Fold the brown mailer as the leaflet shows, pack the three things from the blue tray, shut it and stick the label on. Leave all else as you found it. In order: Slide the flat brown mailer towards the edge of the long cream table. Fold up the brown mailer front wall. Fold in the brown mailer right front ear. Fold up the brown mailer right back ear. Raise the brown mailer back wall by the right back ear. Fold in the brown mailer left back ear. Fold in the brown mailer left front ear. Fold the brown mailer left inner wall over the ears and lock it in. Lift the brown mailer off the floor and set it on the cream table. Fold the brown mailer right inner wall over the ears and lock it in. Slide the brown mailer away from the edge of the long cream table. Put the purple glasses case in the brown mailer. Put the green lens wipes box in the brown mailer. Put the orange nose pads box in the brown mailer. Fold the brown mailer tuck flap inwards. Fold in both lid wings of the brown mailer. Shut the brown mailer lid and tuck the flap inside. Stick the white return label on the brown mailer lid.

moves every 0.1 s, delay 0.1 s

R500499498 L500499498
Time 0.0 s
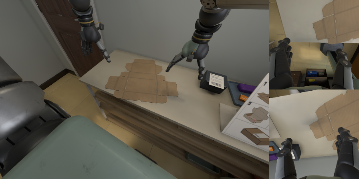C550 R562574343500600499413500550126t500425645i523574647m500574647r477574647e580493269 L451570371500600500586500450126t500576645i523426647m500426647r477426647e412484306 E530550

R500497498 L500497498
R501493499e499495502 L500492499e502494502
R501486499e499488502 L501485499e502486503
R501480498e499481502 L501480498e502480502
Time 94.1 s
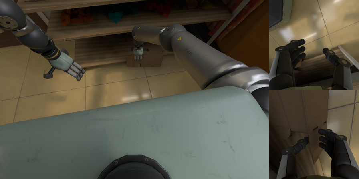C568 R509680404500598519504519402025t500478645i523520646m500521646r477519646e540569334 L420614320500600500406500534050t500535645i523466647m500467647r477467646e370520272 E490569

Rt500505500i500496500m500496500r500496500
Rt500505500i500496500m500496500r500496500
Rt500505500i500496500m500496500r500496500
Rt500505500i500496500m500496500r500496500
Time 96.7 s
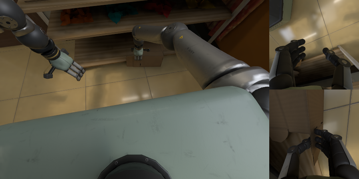C568 R509680400500599515504515401000t500491644i523510646m500509645r477508646e543567335 L420614320500600500406500534050t500535645i523466647m500467647r477467646e370520272 E490569

R504498477493499500500t500514493
R505497477493499499500i500489495
R504497478493498499500
R504498478493498499500
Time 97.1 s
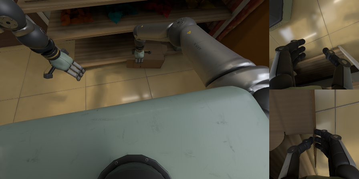C568 R511679391500600505506505400000t500493643i523509646m500509645r477508646e548564337 L420614320500600500406500534050t500535645i523466647m500467647r477467646e370520272 E490569

R505498477493499500500
R505497476493499500500
R505497475494498500500
R504497474496498499500
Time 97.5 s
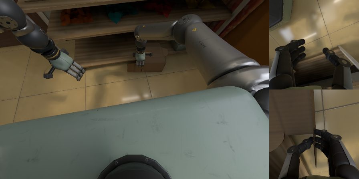C568 R513678381500600494508494400000t500493643i523509646m500508645r477508646e552563338 L420614320500600500406500534050t500535645i523466647m500467647r477467646e370520272 E490569

R505496473497499499500
R505495473497498500500
R505495472498498500500
R505496471499498500500
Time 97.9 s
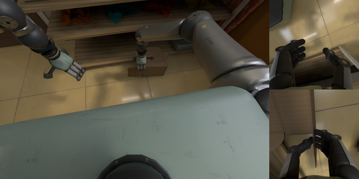C568 R515677369501599489511489401000t500493643i523508646m500508645r477508646e560560338 L420614320500600500406500534050t500535645i523466647m500467647r477467646e370520272 E490569

R505496471499498500500
R505495472499498500500
R505495472499498499500t500513494
R505495472499498499500
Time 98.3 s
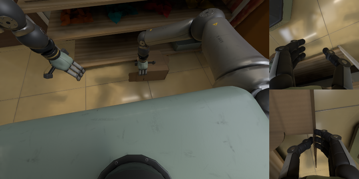C568 R517675357501599488514488402000t500493643i523508646m500508645r477508646e569559338 L420614320500600500406500534050t500535645i523466647m500467647r477467646e370520272 E490569

R505495471499498500500
R505496473499498500500
R503497484
hold
